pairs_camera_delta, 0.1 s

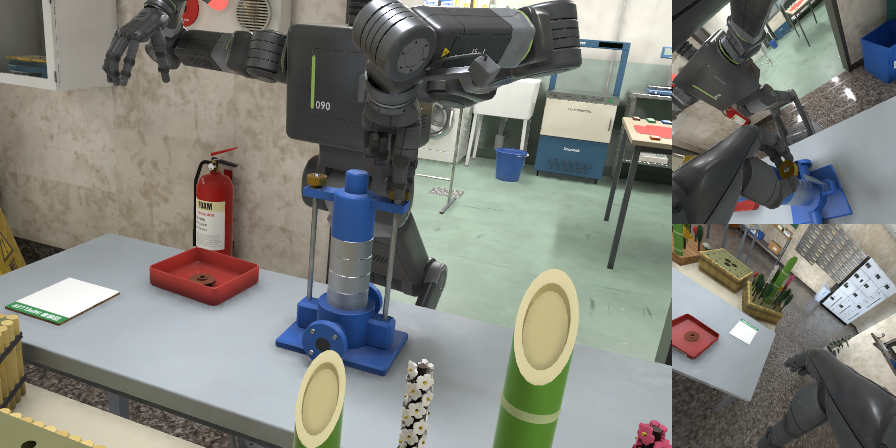R -387 -294 1218, -7 95 31, -50 24 -83, 96, tips 15 -12 123, 21 106 124, 4 106 125, -13 107 122, -28 104 102. L 83 -46 810, -7 94 32, -19 30 -93, 17, tips 19 -30 124, 25 -63 125, 5 -62 124, -10 -43 56, -22 -42 51. Base. Camera 455, 7 -95 -31

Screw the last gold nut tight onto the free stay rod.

R: position x=+0 y=+0 z=+0 rotation rx=+0.0 ry=+0.0 rz=+0.1 thumb thumb_x=+0 thumb_y=+0 thumb_z=+0 | L: position x=+2 y=+0 z=+0 rotation rx=-0.7 ry=+6.5 rz=+2.3 grip=-15 thumb thumb_x=-7 thumb_y=-30 thumb_z=-14 index index_x=-3 index_y=+17 index_z=-6 middle middle_x=+0 middle_y=+12 middle_z=-6 ring ring_x=+0 ring_y=+0 ring_z=+0 little little_x=+1 little_y=+1 little_z=+1 | base forward=+0 left=+0 turn_left=+0.0
